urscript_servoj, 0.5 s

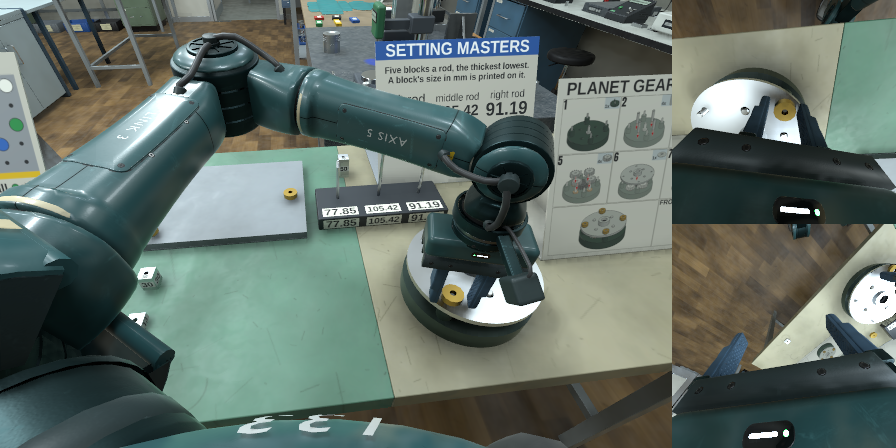R joints -16 134 39 100 -46 96 -147, 382 -291 334, 0 0 -100, 0 100 0, 110. L joints 95 22 -95 107 -87 85 -76, 393 32 82, 1 0 -100, -34 94 -1, 39. Torso joints 371. Base. Head 30 43. Camera 100 42 444, 63 37 -69, 51 -86 0
servoj([-0.2765, 2.3400, 0.6733, 1.7397, -0.7957, 1.6726, -2.5576]) # right
rq_move(0) # right
servoj([1.6652, 0.3896, -1.6603, 1.8731, -1.5117, 1.4895, -1.3218]) # left
rq_move(165) # left
set_torso([0.371])
set_base([0.000, 0.000, 0.0000])
set_head([0.5323, 0.7555])

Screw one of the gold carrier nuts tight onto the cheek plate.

servoj([1.6881, 0.3883, -1.6858, 1.8725, -1.4966, 1.4659, -0.2809]) # left
set_base([0.000, 0.000, 0.0001])
set_head([0.5311, 0.7554])
